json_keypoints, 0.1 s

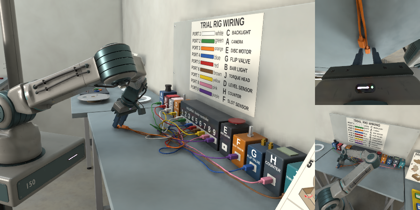R 218 393 871, -47 15 -87, -31 -95 1, 27. Base. Camera 768 -618 1237, -33 91 -24, 94 34 0
{"arm": {"points": [274.6, 375.4, 974.7, 225.1, 415.5, 870.4, 210.4, 371.0, 870.7]}, "base": [0.0, 0.0, 0.000]}

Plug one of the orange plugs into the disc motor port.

{"arm": {"points": [274.8, 375.6, 969.4, 225.3, 415.8, 865.0, 210.7, 371.2, 865.3]}, "base": [0.3, 0.0, 0.001]}
